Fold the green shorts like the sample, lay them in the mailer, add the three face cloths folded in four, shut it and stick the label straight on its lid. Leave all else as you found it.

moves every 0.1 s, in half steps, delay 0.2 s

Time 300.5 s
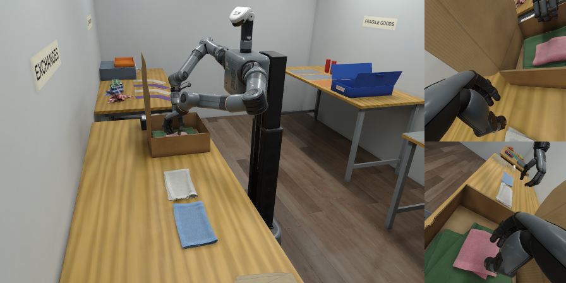C524 R451671730504600507511507401030t517523624i526570625m506570625r485570621e490579812 L452661636501600500586499449030t517477623i526430624m506430624r485430621e543599568

R525510466494488503500e507560505 Le500498500
R520508474494492503500e515556507
R514504483494494503500e521554506
R509500489494498503500e522546504
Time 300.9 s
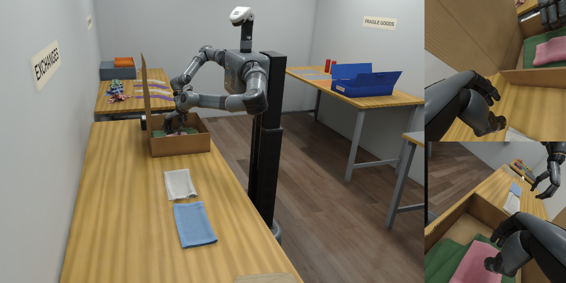C524 R456674722503600504522503402030t517523624i526570625m506570625r485570621e491593813 L452661636501600500586499449030t517477623i526430624m506430624r485430621e543599568

R505500493496500502500e522540504
R502500498496500502500e520530504
R500500500498502502500e516522503
Re512516503
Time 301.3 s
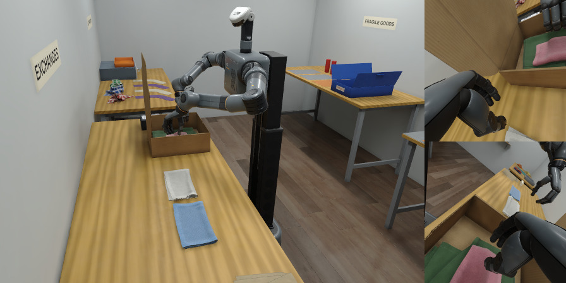C524 R458674721501600500523500403030t517523624i526570625m506570625r485570621e496601814 L452661636501600500586499449030t517477623i526430624m506430624r485430621e543599568

hold
R500500500
hold
hold
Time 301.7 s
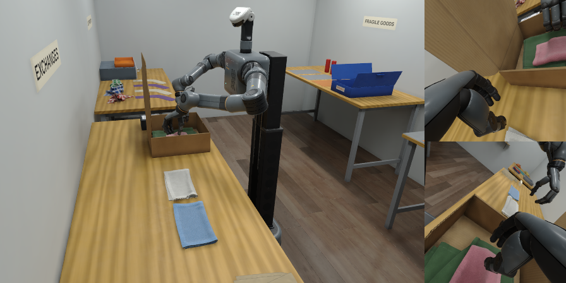C524 R457674721500600500522500402030t517523624i526570625m506570625r485570621e497603814 L452661636501600500586499449030t517477623i526430624m506430624r485430621e543599568

R501504494t500496500i500504500m500504500r500505500 L494506527500510500500t500505500i500495500m500495500r499495500
R501510490500498502500t500493500i501507500m500507500r499507500 L487512553500520500500t500507500i501493500m500493500r499493500
R501512490502498502500 L484514562500524500500
R501512490m500503500 L484514564500524500500
R503512488502500500500 L484514564500524500500
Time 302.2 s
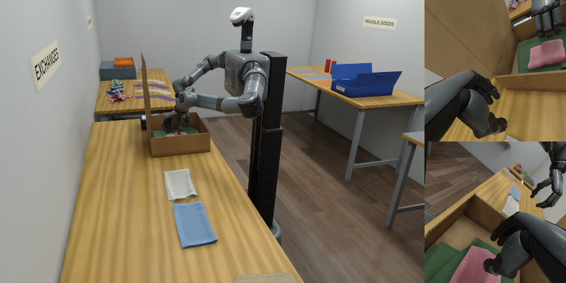C524 R458676719500600501523501403042t517518624i526576625m506576625r485576621e497606813 L449663645501600500579499439042t517483623i526424624m506424624r485424621e536605570

R503510488502500502500 L486512562500524500500
R503510488502498502500 L486512562502526502500
R503512488502498502500 L484512562502524502500
R503512488502500500500 L483514560500524500500
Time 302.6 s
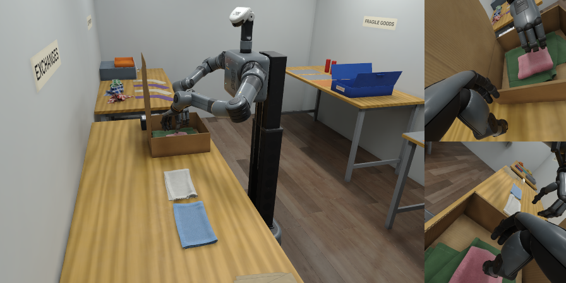C524 R458679717499600503523503403044t517517624i526577625m506577625r485577621e495610811 L446666659500600500566500425044t517484623i526423624m506423624r485423621e524611576

R501510488502500500500 L485514560500524500500
R501512490502498502500 L489520553502520502500
R503514492502498502500 L490528547504514502500
R503514494502500500500 L494532543506512501500
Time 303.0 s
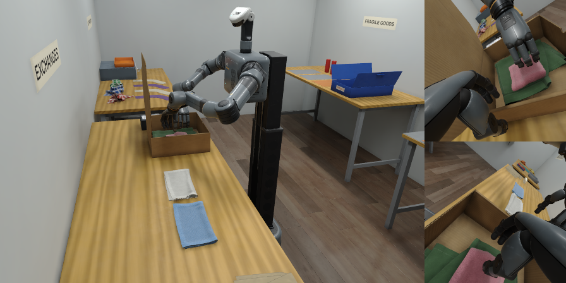C524 R458681714498600505524505403044t517517624i526577625m506577625r485577621e494614809 L443669672500600500552500415044t517484623i526423624m506423624r485423621e514615583

R503514492502500500500 L494530541506514503500
R501514492502500502500 L492532543504514504500
R501514492502498502500 L490532543504512502500
R501514494 L492532543504512502500
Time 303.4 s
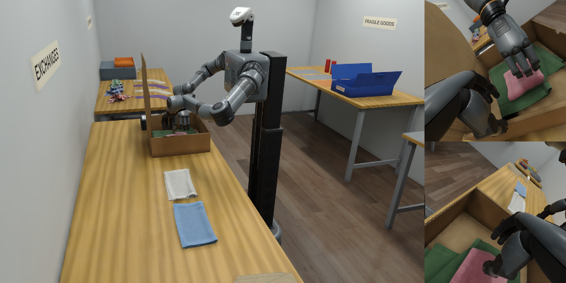C524 R459685712498600506524507403044t517517624i526577625m506577625r485577621e493617808 L441676682498600504543504410044t517484623i526423624m506423624r485423621e509620589

R501516494502500500500 L492530543504514502500e477510530
R503516492504500500500 L494530543504514502500e477508530
R503514492 L494532541504512504500e479512532
R501514494502500502500 L492532541506512503500e479514534
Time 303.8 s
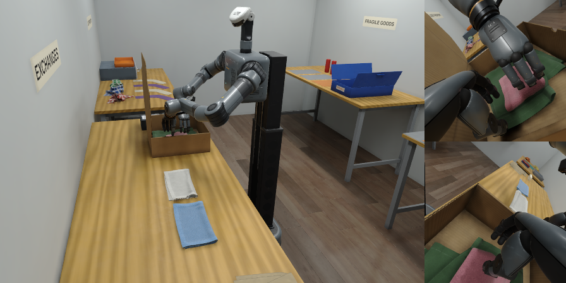C524 R459688711498600508525509403044t517517624i526577625m506577625r485577621e492620805 L440683692498600507533507406044t517484623i526423624m506423624r485423621e503623596

R501512494 L492528539504512502500e481514536
R502508496 L496518524502508502500e488508523
R500502498500498500500 Le497502506
hold
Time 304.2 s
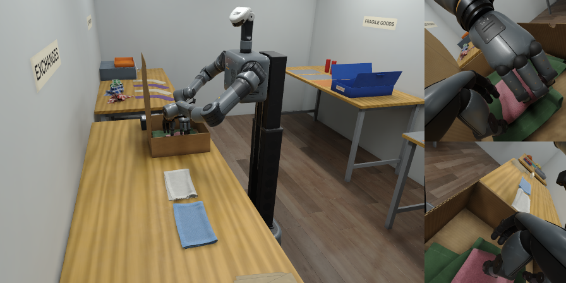C524 R459691710497600509525510404044t517517624i526577625m506577625r485577621e492622804 L438689699497599510525510404044t517484623i526423624m506423624r485423621e500626603

hold
R502500498
L500500502
R500506502 L500506502
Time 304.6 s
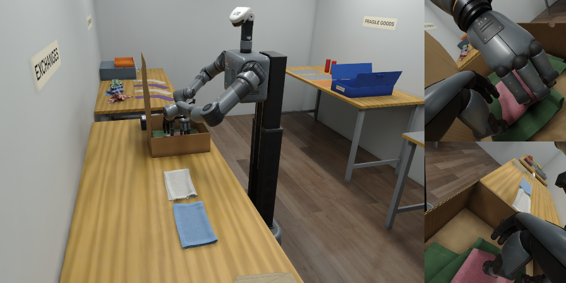C524 R459691709497600510525510404044t517517624i526577625m506577625r485577621e492622804 L438689699497599510525511404044t517484623i526423624m506423624r485423621e500626603

R500516502502498500500 L500516502
R500524500502496502500 L500524504502500500500
R500526500502496502500 L500528504
R500526500502496500500 L500528504502500500500
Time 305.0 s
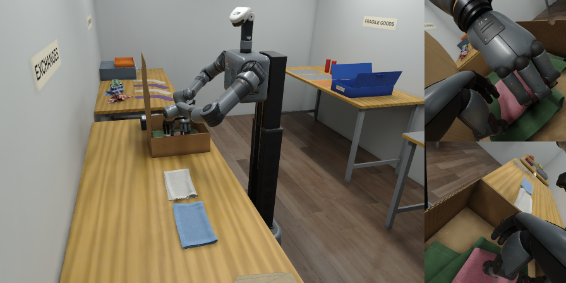C524 R459694710497599510527511404044t517517624i526577625m506577625r485577621e492623803 L438693700497599511525511404044t517484623i526423624m506423624r485423621e500627604

R500526500502494500500 L500526504502500502500
R500526502 L500528504
R500526502502496502500 L500528504502500500500
R500526500502494502500 L500526504
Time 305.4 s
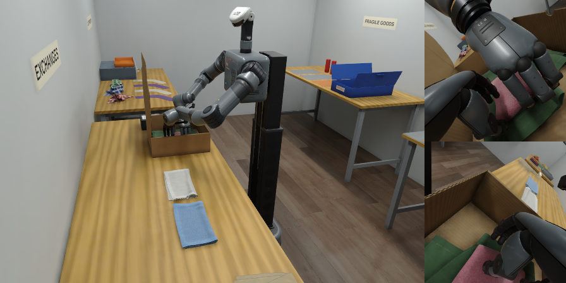C524 R459700710496599512530512405044t517517624i526577625m506577625r485577621e491626801 L438699701497599512525512404044t517484623i526423624m506423624r485423621e501630606

R500526500 L500526504502500500500
R500520500500498500500 L500520504
R500508500500498500500
L500502500
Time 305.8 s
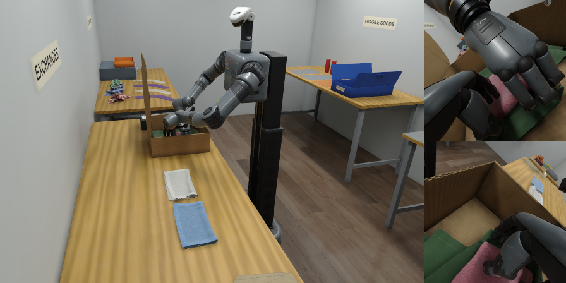C524 R459705710495599512533513407044t517517624i526577625m506577625r485577621e491628799 L438704702497599513525514404044t517484623i526423624m506423624r485423621e501632609

R502500500
hold
hold
R500504500 L500504500
R500506500 L500508500
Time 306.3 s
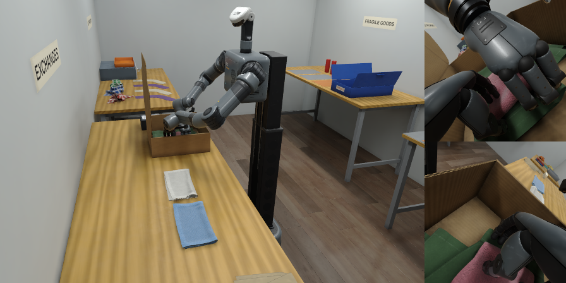C524 R459705710495599513533513407044t517517624i526577625m506577625r485577621e491628799 L438704702497599513525514404044t517484623i526423624m506423624r485423621e501632609

R500506500 L500506500
Li500500501
hold
hold
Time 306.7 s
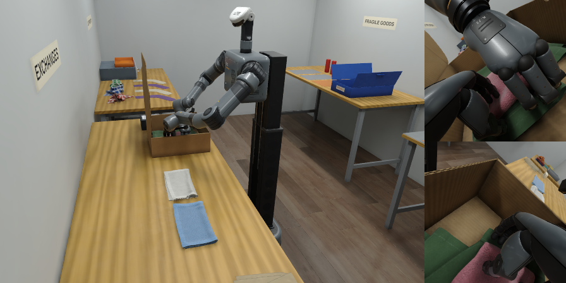C524 R459706710495599513533513407044t517517624i526577625m506577625r485577621e491629799 L438705702497599513525514404044t517484623i526423624m506423624r485423621e501632609

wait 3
Li500500499
Rt500506500i500495500m500495500r500495500 Lt500495500i499507499m500504500r500506500
Li499506499
Ri500495500m500495500r500495500 Lm500504500r501506500
Rt500505500i500496500m500495500r500495500 Lt500497500i500505500m500504500r501506500
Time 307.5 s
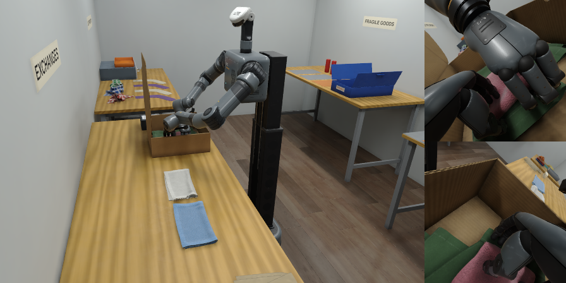C524 R459706710495599513533514407037t517520624i526573625m506573625r485573621e491628799 L438705702497599513525514404037t517481623i526427625m506426624r485428621e501632609

Ri500496500m500495500r500495500 Lt500497500m500504500r501506500
R500500498t500505500i500496500m500495500r500495500 L500502498t500497500i500504500m500504500r501506500
Rt500505500i500496500m500495500r500495500 Lt500497500i500505500m500504500r501506500
Rt500506500i500496500m500495500r500495500 Lt500497500i500505500m500504500r501506500
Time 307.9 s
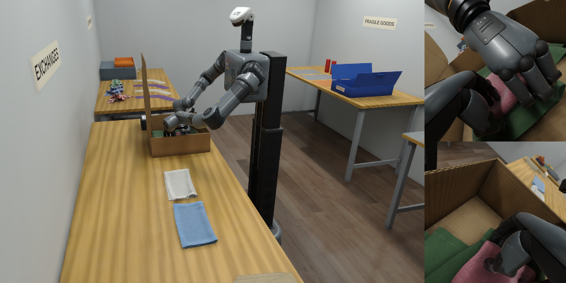C524 R459706710495599513533514407029t517523624i525569625m506568625r486567621e491628799 L438705702497599513525514404030t517477623i526430625m506431624r486435621e501632609

Rt500506500i500495500m500495500r500495500 Lt500496501i499505500m500504501r501506500
Rt500507499i500495500m500495500r500495500 Lt500496500i499506499m500504500r501506499
Rt500508499i500495500m500495500r500495500 L500500498t500496500i499507499m500505500r501506499
Rt500508499i500495500m500494500r500494500 Lt500495500m500505500r501506500
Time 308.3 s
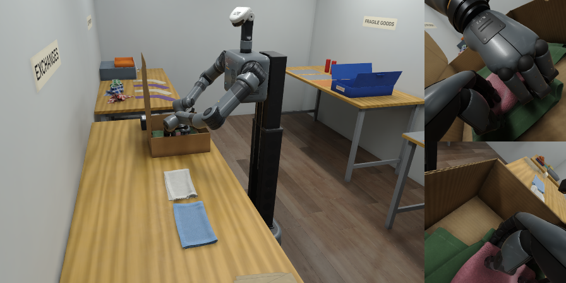C524 R459706710495599513533513407020t517526624i525563625m506562625r486561621e491628799 L438705702497599513525514404021t517473624i525435625m506436625r486442621e501632609

Rt500504500i500495500m500494500r501494500 Li500505500m500505500
Rt500501499i499494499m500493499r501494500 Lt500495500i500505500m500505500r500505500
Ri499494500m500493499r501494499 Lt500494500i499506500m500506500r500505500
Ri499494500m500493499r501493499 Lt499494500i499507500m500506500
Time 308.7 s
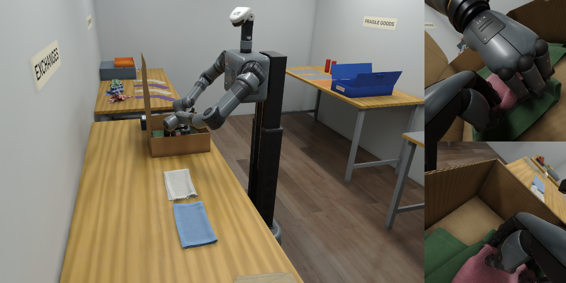C524 R459706710495599512533513407014t517527624i524558625m506556626r487555622e491629799 L438705702497599513525514404012t517469624i525439625m506442625r487449621e501632609

Ri499494499m500493499 Lt499493499i499508499m500506499
Ri499492499m500493499 Lt499491499i499510498m500507499
Rt501511498i500494498m500496498 L500502500t500496499i500505498m500507499
Rt502525493i499488495m500493496r500497499 Lt500494498i499507498m500502499
